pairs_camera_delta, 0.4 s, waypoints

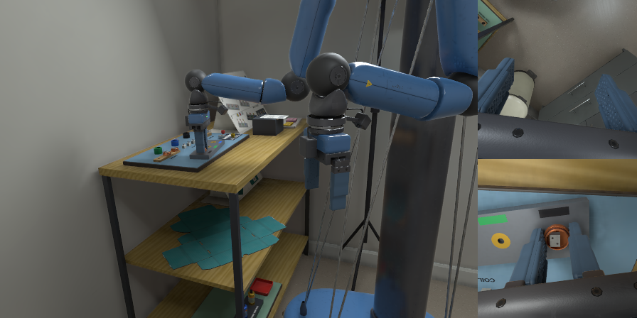R -127 -40 1119, 5 95 30, -16 30 -94, 28. L 167 65 636, 5 95 30, 24 28 -93, 94. Base. Camera 1200, -5 -95 -30

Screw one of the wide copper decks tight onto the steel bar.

R: position x=+0 y=-5 z=-2 rotation rx=-0.1 ry=-1.3 rz=-0.4 grip=-28 | L: position x=+0 y=+0 z=+0 | base forward=+0 left=+0 turn_left=+0.0
